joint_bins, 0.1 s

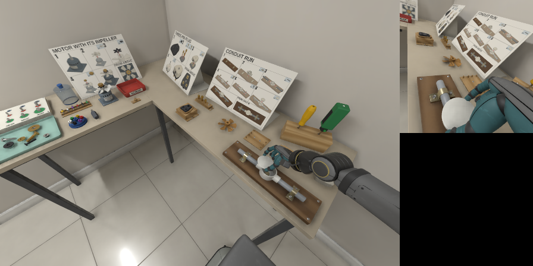R joints 51 45 94 119 -43 29 30, 391 273 84, -25 33 -91, 79 61 0, 37, tips 13 4 105, 13 70 105, 5 38 53. Torso joints 464. Base. Head 47 48. Camera -6 216 585, 46 49 -74, 73 -69 0

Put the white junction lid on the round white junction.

129 129 128 128 128 128 127 68 128 128 128 128 128 128 128 128 128 128 128 128 128 128 128
